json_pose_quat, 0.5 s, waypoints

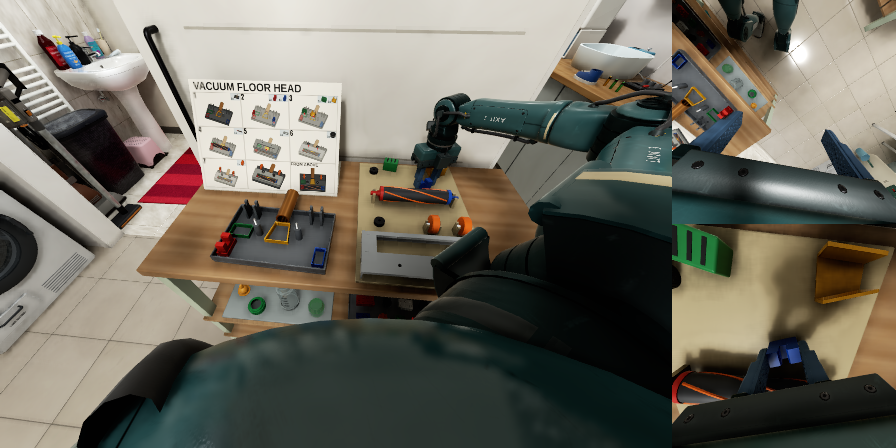R 389 -570 880, 1 0 -100, -36 -93 0, 40. L 364 203 1162, 0 0 -100, 0 100 0, 110. Base. Head -34 49. Camera 94 -44 1301, 55 -37 -75, -57 -82 0
{"right": {"position": [0.389, -0.570, 0.880], "rotation": [0.001, 0.983, -0.185, 0.006], "gripper": 0.040}, "left": {"position": [0.364, 0.203, 1.162], "rotation": [0.000, 0.000, -1.000, 0.000], "gripper": 0.110}, "base": [0.000, 0.000, 0.000], "head": [-0.601, 0.847]}

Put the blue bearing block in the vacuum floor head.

{"right": {"position": [0.388, -0.569, 0.900], "rotation": [0.001, 0.983, -0.185, 0.004], "gripper": 0.030}, "head": [-0.600, 0.847]}
